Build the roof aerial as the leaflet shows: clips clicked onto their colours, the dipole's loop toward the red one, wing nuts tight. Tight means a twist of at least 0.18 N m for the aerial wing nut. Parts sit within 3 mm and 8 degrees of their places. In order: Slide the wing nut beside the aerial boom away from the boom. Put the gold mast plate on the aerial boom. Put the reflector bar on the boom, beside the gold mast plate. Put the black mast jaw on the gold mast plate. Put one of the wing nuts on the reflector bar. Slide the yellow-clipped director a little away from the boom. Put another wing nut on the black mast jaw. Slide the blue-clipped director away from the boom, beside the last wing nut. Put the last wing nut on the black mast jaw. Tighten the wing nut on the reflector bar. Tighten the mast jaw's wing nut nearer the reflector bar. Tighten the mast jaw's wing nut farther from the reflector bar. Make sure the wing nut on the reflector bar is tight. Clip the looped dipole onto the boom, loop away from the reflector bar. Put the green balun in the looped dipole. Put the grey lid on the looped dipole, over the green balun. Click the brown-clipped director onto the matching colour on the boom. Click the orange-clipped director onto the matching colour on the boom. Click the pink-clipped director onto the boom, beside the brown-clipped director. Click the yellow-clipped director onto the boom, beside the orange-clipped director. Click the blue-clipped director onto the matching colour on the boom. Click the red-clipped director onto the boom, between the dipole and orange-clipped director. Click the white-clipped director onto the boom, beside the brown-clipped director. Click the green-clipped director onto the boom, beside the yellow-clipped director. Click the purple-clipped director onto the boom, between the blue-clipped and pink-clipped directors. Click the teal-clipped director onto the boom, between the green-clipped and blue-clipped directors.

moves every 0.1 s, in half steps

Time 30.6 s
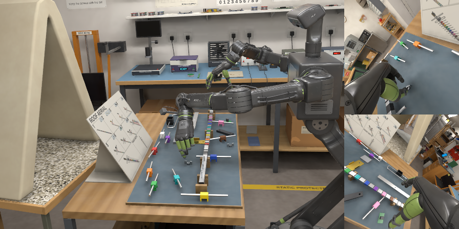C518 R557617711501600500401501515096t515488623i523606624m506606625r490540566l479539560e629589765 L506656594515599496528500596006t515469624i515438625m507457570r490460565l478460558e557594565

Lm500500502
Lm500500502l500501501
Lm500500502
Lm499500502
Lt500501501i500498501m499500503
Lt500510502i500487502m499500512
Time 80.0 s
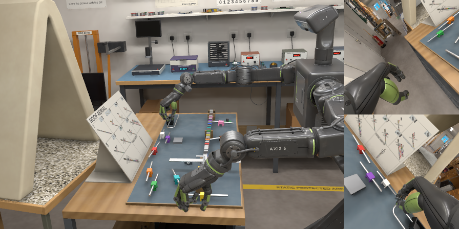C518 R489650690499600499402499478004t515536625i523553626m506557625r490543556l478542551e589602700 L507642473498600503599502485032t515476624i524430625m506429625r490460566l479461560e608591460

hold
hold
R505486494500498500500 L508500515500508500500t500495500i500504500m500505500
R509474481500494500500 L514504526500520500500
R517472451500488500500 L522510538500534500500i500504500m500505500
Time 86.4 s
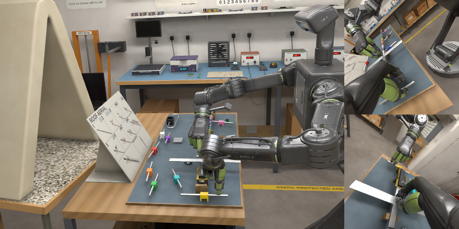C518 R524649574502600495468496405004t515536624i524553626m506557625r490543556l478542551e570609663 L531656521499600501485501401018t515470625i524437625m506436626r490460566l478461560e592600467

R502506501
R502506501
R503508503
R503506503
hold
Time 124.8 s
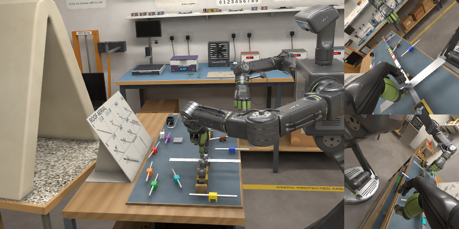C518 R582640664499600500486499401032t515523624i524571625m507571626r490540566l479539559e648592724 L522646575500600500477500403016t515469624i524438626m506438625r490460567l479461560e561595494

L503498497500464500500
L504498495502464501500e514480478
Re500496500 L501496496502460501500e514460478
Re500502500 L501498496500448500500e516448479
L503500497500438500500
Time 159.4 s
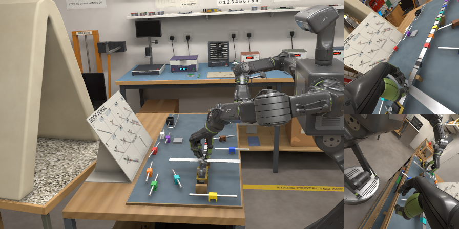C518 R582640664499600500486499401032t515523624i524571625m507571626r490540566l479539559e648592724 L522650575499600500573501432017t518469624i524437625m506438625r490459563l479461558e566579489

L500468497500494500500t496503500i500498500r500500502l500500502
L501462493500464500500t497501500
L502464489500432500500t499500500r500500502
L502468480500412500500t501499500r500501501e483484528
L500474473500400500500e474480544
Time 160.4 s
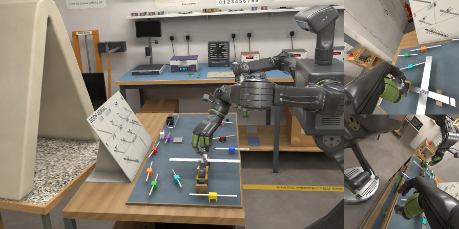C518 R582640664499600500486499401032t515523624i524571625m507571626r490540566l479539559e648592724 L522640563499600502578500563020t515471624i524435625m507436625r490460566l479461560e558572505

L502504470498418499500e483502541
L503508479498442499500e488500532
L502510486498464499500e494494519
L502508491500482500500e497498513
L501500496e500494503
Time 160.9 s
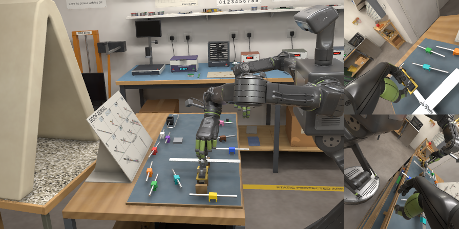C518 R582640664499600500486499401032t515523624i524571625m507571626r490540566l479539559e648592724 L522642558499600501539499592020t515471624i524435625m507436625r490460566l479461560e555572511

Le500496503
hold
L501502498m500501500
L500510497t501493498i500503499m499504498l500500499
L498522496498500499500t500498500i500502500m500501500
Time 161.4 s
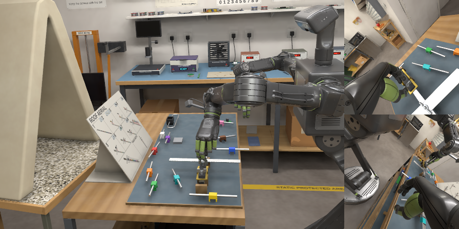C518 R582640664499600500485499401032t515523624i524571625m507571626r490540566l479539559e648592724 L522643558499600501539499592018t515469624i524436625m506437625r490460566l479461560e555572512

L501524496t501491498i499504499m500504499r500500499
L501518496500508500500t501484495i499507498m500507497r500500497l501500497
L501510496500546500500t499502500i500499500m500499500r500500501l500500501
L500502494500584500500t499508502i501498501l500500501
L499500492502602501500t499511503i501497502e538488424
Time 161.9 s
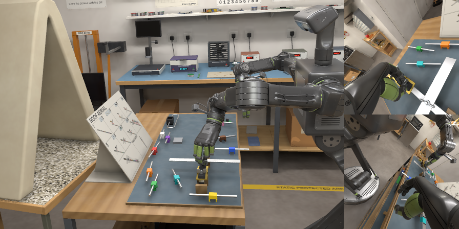C518 R582640664499600499486499401032t515523624i524571625m507571626r490540566l479539559e648592724 L522647557500600500567500574011t515465623i523438625m506439624r490460566l479461559e557574506

L500498494502606501500t500506502m500498501
L498498499500608500500t500501501
L497498500500606500500t499499500e557508417
L498498499500604500500
L500498500501602498500t500498499e550496446
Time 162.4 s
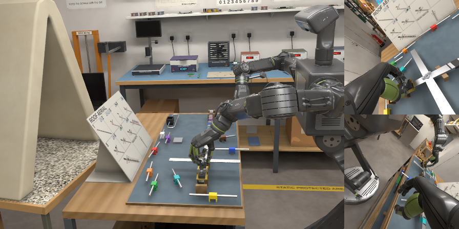C518 R582640664499600500486499401032t515523624i524571625m507571626r490540566l479539559e648592724 L520647557500600500599500484018t515470625i524436626m506437625r490460566l478461559e571574484

L500498500503586500500i500502499
L500496500502566501500e520490483
L500498500502558501500
L499498502500556500500
L499496502500554500500i500502499e500526494
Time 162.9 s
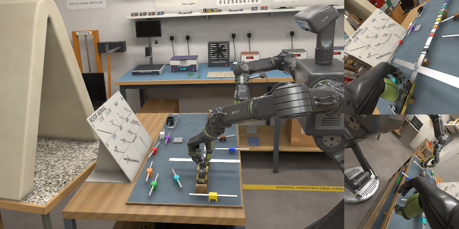C518 R582640664499600500486499401032t515523624i524571625m507571626r490540566l479539559e647592724 L520647557499600500568500427017t515469624i524437625m506437625r490460566l478461559e576572480

L500496500500556500500e499550489
L501498498502558501500t499498500e494560492
L500498500502564501500i499502500e486556504
L500498503500576500500e473564519
L502500504500590500500t498498499
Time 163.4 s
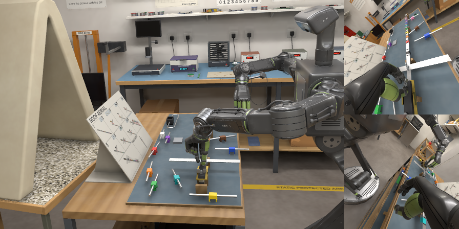C518 R582641664500600500486500401032t515523624i524571625m507571626r490540566l479539559e647592724 L519647557499600500516500401017t516470625i523438625m506437625r490460566l478461559e573587480

L503498503500598500500
R503498500 L501498498500488500500
hold
Li500499500
Lt501500500
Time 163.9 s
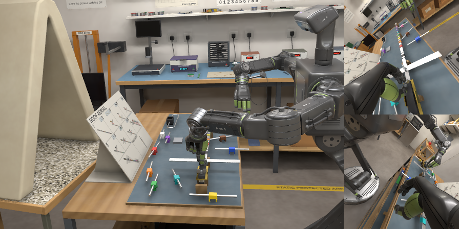C518 R582640664499600500486500401032t515523624i524571625m507571626r490540566l479539559e648592724 L520647558500600501504501400014t514468624i523439625m506437625r490460566l478461559e571590481

L500500500t501501500i501499500
Lt501503500i501497500m500498500
L503498500
L504494498
Re499500502 L503486500500506500500e496488505
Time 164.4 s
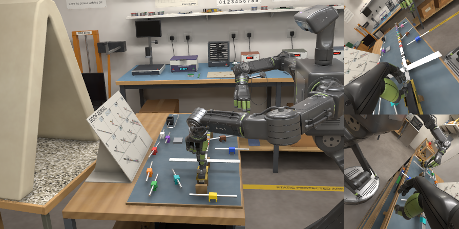C518 R582640664500600500486499401032t515523624i524571625m507571626r490540566l479539559e648592724 L519647558500600501504501400019t515470624i524436625m506436625r490460566l478461559e571590481

R501498498 L502478501500512500500
L500476503500516500500t500500501
L502480501500514500500
L502486501500508500500
hold
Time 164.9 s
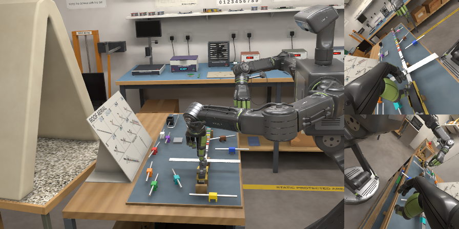C518 R582640664499600500486499401032t515523624i524571625m507571626r490540566l479539559e647592724 L519642558500600500493500400020t515471625i524435625m506435625r490460566l478461559e570588483

hold
hold
L502508494500482500500t500496499m500501500
L502520491502466501500t501489497i499504499m500504498r500500498l501500499
L504522493502474501500t500495499i499501500m500502500r500500499l501500500
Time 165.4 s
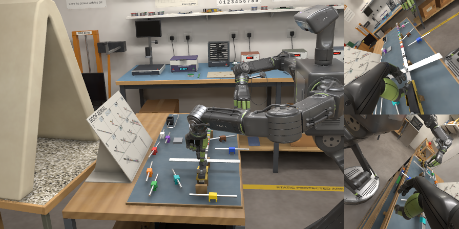C518 R582640664499600500486499401032t515523624i524571625m507571626r490540566l479539559e648592724 L520645557499600501508501400012t515464623i524437625m506438624r490460565l479461559e572588481

L503518497500496500500t501490497i499505499m500505498r500500498l500500498
L503512500500536500500t501486495i499507498m499507498r500500497l500500497
L502504504500574500500t499506502i501500501m500499501r500500501l500500501
L500498506500590500500t499510503l500500502e449508561
L503498505500592500500t499512503i501498501l500500502
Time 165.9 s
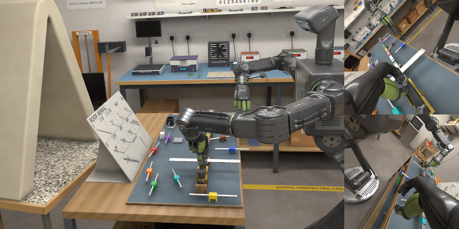C518 R582640664499600500485500401032t515523624i524571625m507571626r490540566l479539559e647592724 L520647558499600501466500406012t515465624i524438625m506439625r491460565l479461559e565591488

L505498504500592500500t500506501l500500501
L506500502500592500500t500501500e457502576
L506498500500592500500
L504496498499578502500t500498499
Re497504500 L503492500499504502500i499501500e498494506
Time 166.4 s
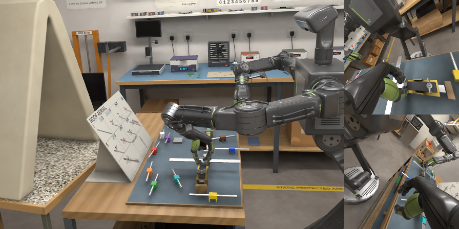C518 R582640664499600500486499401032t515523624i524571625m507571626r490540566l479539559e648591724 L520647559499600501407500462018t516471625i524437626m506438625r490460566l479461560e555592507

L500484497500424500500t499498499e526488440
L499480492500388500500
L499482492500382500500t500499500
L500486494503382500500e566486409
L501492496503384500500e563482422
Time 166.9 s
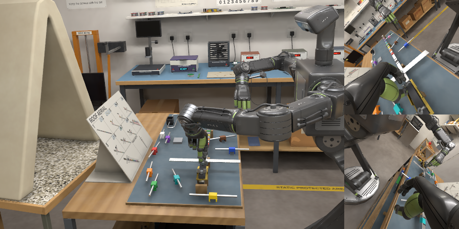C518 R582640664499600500486500401032t515523624i524571625m507571626r490540566l479539559e648592724 L520644557499600499484499401016t515469624i523438626m506438625r490460566l479461560e567589486

L501494498502398501500e556474443
Re500506500 L501496498502414501500
L504496498503422500500
L503494500503426503500
L504502498502430501500
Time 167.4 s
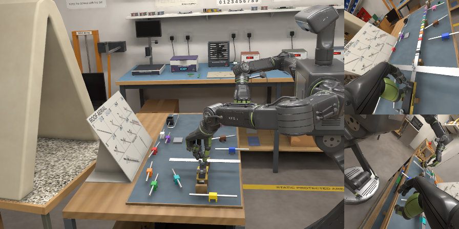C518 R582640664499600500486499401032t515523624i524571625m507571626r490540566l479539559e647592724 L520643557499600500558500418016t515468624i523438626m506437625r490460566l479461560e577582476

L504498498500432500500e508506491
L504498498500430500500
L503498497502424501500
L501496498502420501500
L503496500500412500500
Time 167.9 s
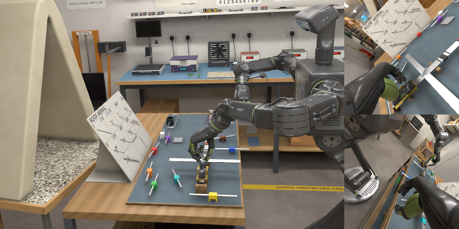C518 R582640664499600500486500401032t515523624i524571625m507571626r490540566l479539559e647592724 L520643556500600501594501467016t515468624i523438626m506437625r490460566l479461560e575583478

L506498500500400500500e443488562
L504500501500388500500
L504502501498384499500
L504508501498382499500e436506601
L506516502498380499500e446496601
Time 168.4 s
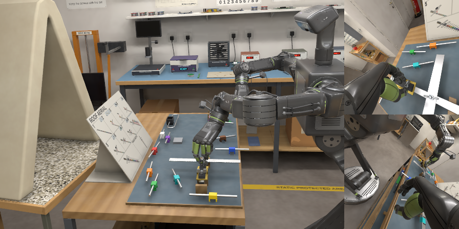C518 R582640664499600500486500401032t515523624i524571625m507571626r490540566l479539559e647592724 L521645557499600502570499572016t515468624i523438626m506437625r490460566l479461560e559583498

L506516502498418499500e466496572
L503510497498510499500e500494503
L501506493498584499500e529488443
L501500490498614499500
L500498494500618500500
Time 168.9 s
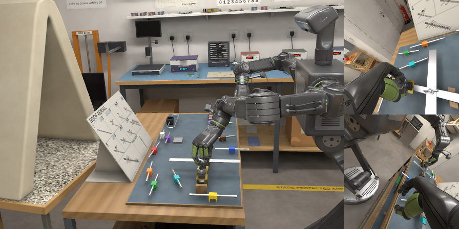C518 R582640664499600500486499401032t515523624i524571625m507571626r490540566l479539559e648592724 L521647556500600501592500539016t516469624i523438626m506437625r490460566l479461560e561581495

L498498499500618500500e565502411
L497498500500612500500i501500500
L497498500502598501500t498500500
L498498499502586501500i501501499e541500459
L500498500502578501500
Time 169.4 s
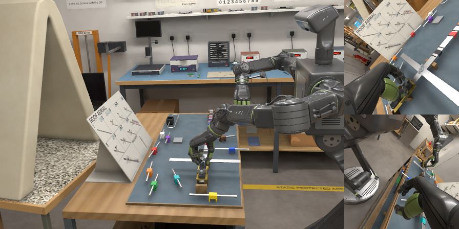C518 R582640664499600500486499401032t515523624i524571625m507571626r490540566l479539559e647591724 L520647556500600499590500456017t515469624i524437626m506437625r490460566l479461560e575581478

L500498500503572500500
L500496500501566498500
L499496502500564500500t499499500
L499496502502566501500i499502500
L500496500502570501500e488540508
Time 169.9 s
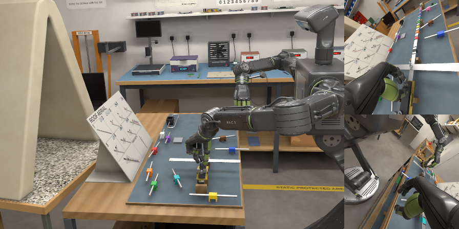C518 R582640664499600500486499401032t515523624i524571625m507571626r490540566l479539559e647591724 L520647557500600500546500411017t515470625i524437625m506437625r490460566l479461560e576582477

Re500504500 L502498501502572501500e478558516
Re500496500 L502500501500578500500e469556529
L500498503500592500500
L502500504500606500500
L505500504500616500500t500498500
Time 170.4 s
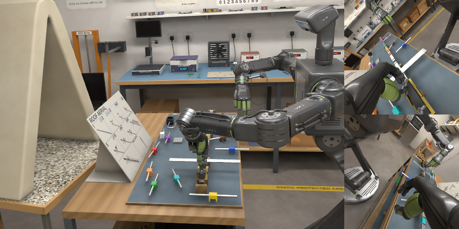C518 R582640664499600500486500401032t515523624i524571625m507571626r490540566l479539559e647592724 L520647558499600501458501409017t515469625i523437626m506437625r490460566l479461560e566594488

L505500504499618502500e435498598
L506500502499620502500
L504496501499598502500e459488583
L503490500497510500500t499498499
L500484494497426500500
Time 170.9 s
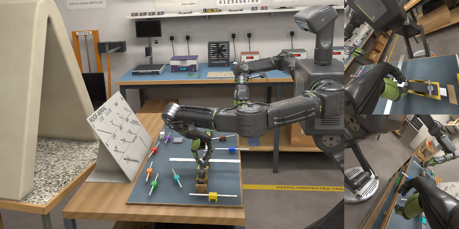C518 R582640664499600499486499401032t515523624i524571625m507571626r490540566l479539559e648592724 L520646559499600501416500446015t515468625i523438625m506437625r490460566l479461560e555593505

L499482489499388502500i500499500
L501482490500382500500t500501500
L501488493500382500500e564488412
L498494496500386500500e560478425
L500496497502400501500
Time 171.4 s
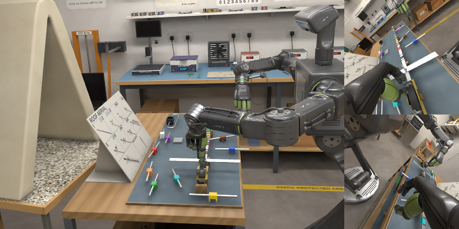C518 R582640664499600500485500401032t515523624i524571625m507571626r490540566l479539559e648592724 L520644557500600500506500400016t515468624i523437625m506437625r490460566l479461560e570591482

L503498497502414501500
L503496497500420503500
L504498498500424503500
L504498498502426501500
L504498498500426500500
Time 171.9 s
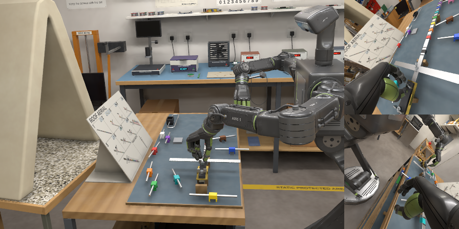C518 R582640664499600500485499401032t515523624i524571625m507571626r490540566l479539559e647592724 L520643556499600500571501430016t515468624i523437625m506437625r490460566l479461560e578587475

L504498498500422500500
L503498500502418501500
L503498500502414501500
L506498500500402500500
L506500500500392500500e434500572
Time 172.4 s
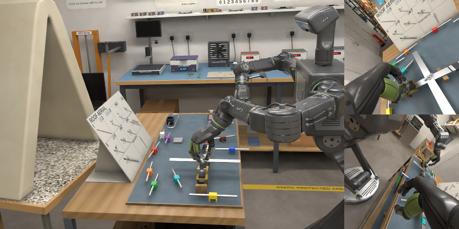C518 R582640664499600500486500401032t515523624i524571625m507571626r490540566l479539559e647592724 L521644556499600501600500506016t515468624i523437625m506437625r490460566l479461560e571588481

L504502501498386499500
Re500498500 L503506503498382499500e431502599
L507516504498380499500e440482604
L507516504498386499500e453454602
L506508500498426499500e473460570
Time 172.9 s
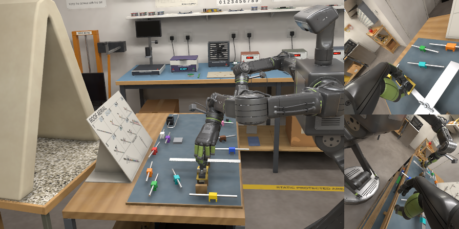C518 R582640664499600500486499401032t515523624i524571625m507571626r490540566l479539559e647592724 L522647558499600501546499589016t515468624i523437625m506437625r490460566l479461560e555584506

L503498497498472499500e491482529
L504498495498494499500
hold
hold
L500502497501550498500e514466478
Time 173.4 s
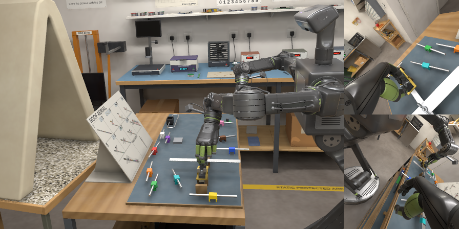C518 R582640664499600500486500401032t515523624i524571625m507571626r490540566l479539559e648591724 L522647557499600501540500592016t515468624i523437625m506437625r490460566l479461560e554582509

L498506496501598498500
L500500494501618498500
L500498494500620500500
L498498496502620501500
L497498497502616501500e567508415
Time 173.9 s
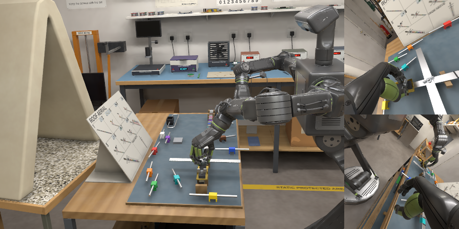C518 R582640664499600500485499401032t515523624i524571625m507571626r490540566l479539559e648592724 L521648557501600500600499502017t515469624i523437625m506437625r490460566l479461560e566578488

L498498499500602503500
L498498499502588501500i501501500
L498498499501580498500t499500500
L498498499502574501500
L500498500502566501500i500502500
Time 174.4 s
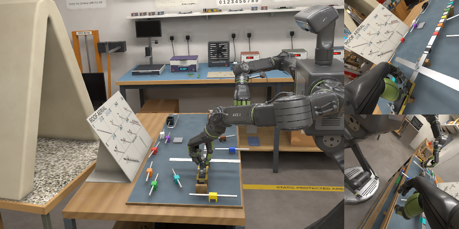C518 R582640664499600500485499401032t515523624i524571625m507571626r490540566l479539559e647592724 L520648557500600499573500431017t516469624i524437626m506437625r490460566l479461560e576579478

L500496500502562501500
L499496502502564501500e493528502
L499498502502568501500t499499500e489548504
L500498500500570500500i499502499e482556511
Re500502500 L502498501500574500500t498498500e473558524
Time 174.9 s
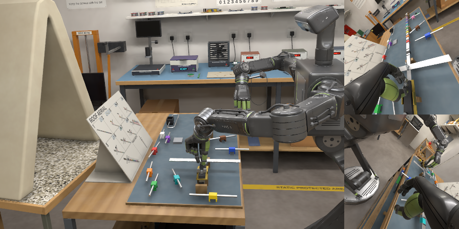C518 R582640664499600500486499401032t515523624i524571625m507571626r490540566l479539559e647592724 L520647557499600500519500402017t516469625i524438626m506437625r490460566l479461560e574587479

L502498501500588500500
L502498501500604500500
L502500504500614500500t498499499
L505500504499618502500e437506593
L506498502499620502500e443492599
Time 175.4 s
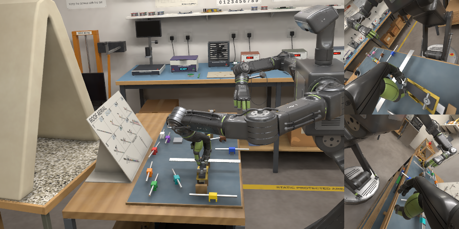C518 R582640664499600500486500401032t515523624i524571625m507571626r490540566l479539559e647592724 L520648559498600502427500431016t515469624i523438625m506437625r490460566l479461560e560595496

L506496502497614500500e454486595
L503492500497540500500
L500486497497446500500
L499482492497396500500i500499500
L501482490500382500500t501500500
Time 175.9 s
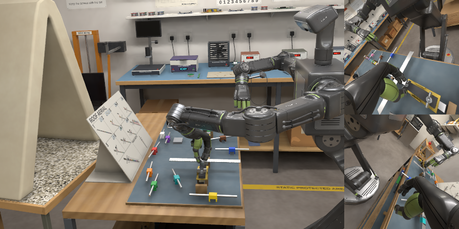C518 R582640664500600499486499401032t515523624i524571625m507571626r490540566l479539559e648592724 L520646559499600500432499427015t514468624i523439625m506437625r490460566l479461560e559594497

L501486493500382500500e561486410
L500492494500384500500e563482422
L500496497502396501500e555480437
L501496498502410501500
L503498497502418501500
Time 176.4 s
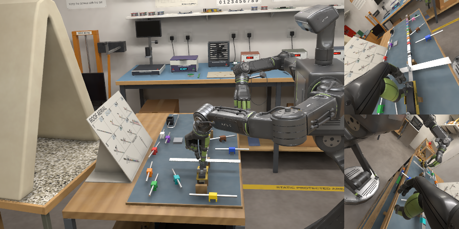C518 R582640664499600500486499401032t515523624i524571625m507571626r490540566l479539559e648592724 L520644557500600500532500405016t515468624i523438625m506437625r490460566l479461560e574589478

L503498497500424503500
L505498497500426500500
L504498498500426500500
L504498498500424500500
L504496498502420501500
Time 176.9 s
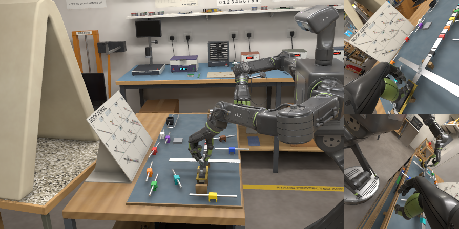C518 R582640664499600500486500401032t515523624i524571625m507571626r490540566l479539559e647592724 L520644557500600500586500449016t515468624i523438625m506437625r490460566l479461560e577587476

L503496497502414501500
L503498500500404500500
L504500501500392500500
L506502502500384500500e428504588
L506504502498380499500
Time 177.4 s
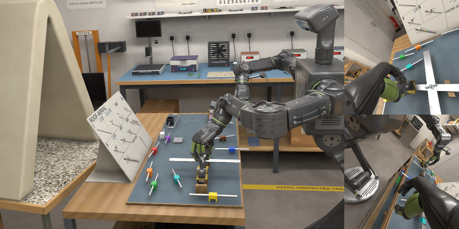C518 R582640664499600500486500401032t515523624i524571625m507571626r490540566l479539559e647591724 L521644557499600502590500543016t515468624i523438625m506437625r490460566l479461560e564589489

Re500500500 L506512502498380499500e437484605
L506518502498384499500e450466602
L503510500497452500500e479470548
L503506497498546499500e513484477
L501502493500602497500
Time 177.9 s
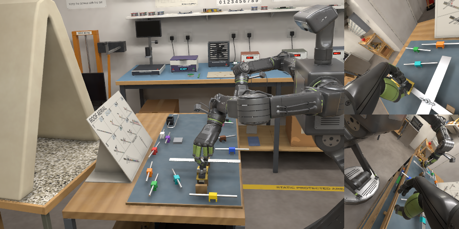C518 R582640664499600499486499401032t515523624i524571625m507571626r490540566l479539559e648591724 L521648558500600501573500569016t515468624i523438625m506437625r490460566l479461560e556584503

L499500492498616499500e551490412
L498498493500620500500
L498500499500620500500e569500412
L497498500500610500500
L498498499500594500500i501500500
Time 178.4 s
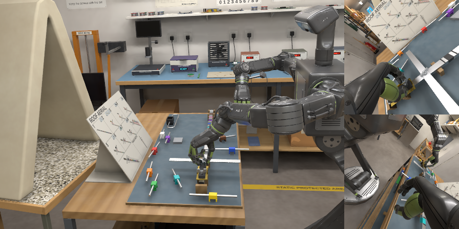C518 R582640664499600500485499401032t515523624i524571625m507571626r490540566l479539559e647592724 L520648557500600499595500470017t515469624i523437625m506437625r490460566l479461560e572583481

L500498500503584500500
L500498500503578500500t499500500i501501500e520492483
L499498502503570500500
L497498500502566501500
L499498502502566501500
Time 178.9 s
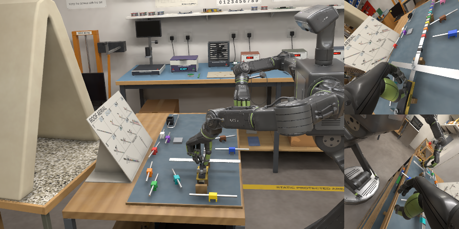C518 R582640664499600500486499401032t515523624i524571625m507571626r490540566l479539559e647592724 L520648557499600500555500417017t515470624i524437625m506437625r490460566l479461560e577582477

L500496503500570500500t500499500i499501500e488536508
Re500500500 L502498501500574500500e480554514
L502498501500578500500t499498500
L502498501500590500500i500502500
L503500503500606500500
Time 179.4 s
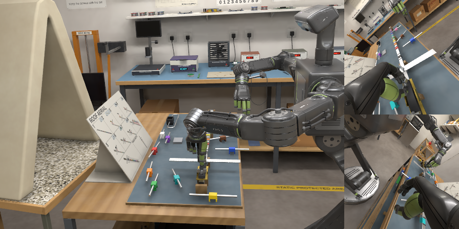C518 R582640664499600500486500401032t515523624i524571625m507571626r490540566l479539559e647592724 L520648558499600500482500402017t516469625i524437626m506437625r490460566l479461560e569592483

L505500504500616500500
L505500504500618500500e439508593
L505500504499618502500
L504498501499608502500e456494589
L503492500497530500500t498498499
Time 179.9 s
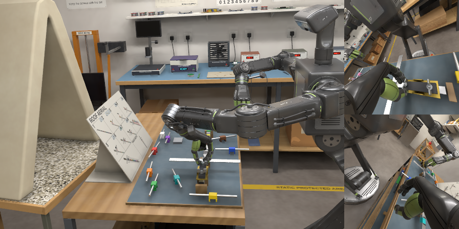C518 R582640664500600500486499401032t515523624i524571625m507571626r490540566l479539559e648591724 L521648559499600502408500461016t516469625i524439626m506437625r490460566l479461560e555594506

L500484497497440500500i500499500
L499482492497394500500e543488415
L499484489500382500500e555484407
L499488492500382500500t501501500e562488411
L500490494502386501500e562482421
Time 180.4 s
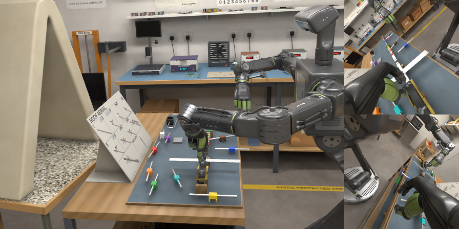C518 R582640664499600500486500401032t515523624i524571625m507571626r490540566l479539559e648591724 L520644558499600500482499402015t514468624i524438626m506437625r490460566l479461560e566591487

L501498496502398501500e556476440
L501496498502412501500
L503496497502422501500
L503498497500426503500
L504498498500428500500
